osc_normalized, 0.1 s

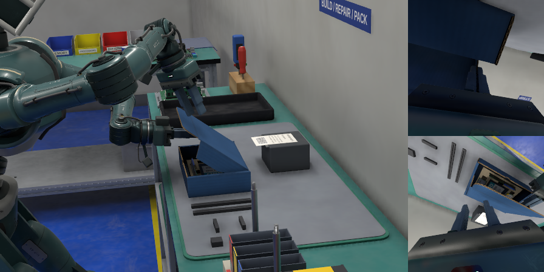R 492 -112 225, 35 -2 -94, -59 78 -23, 34. L 506 82 101, 99 3 -13, -3 100 -3, 2. Base. Camera 347 -1727 684, 10 95 -31, 99 -12 -6

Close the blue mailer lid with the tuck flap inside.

[0.003, 0.032, 0.002, -0.047, -0.009, 0.104, 0.38, 0.000, 0.000, 0.000, 0.000, 0.000, 0.000, 1.00, 0.000, 0.000, 0.000]
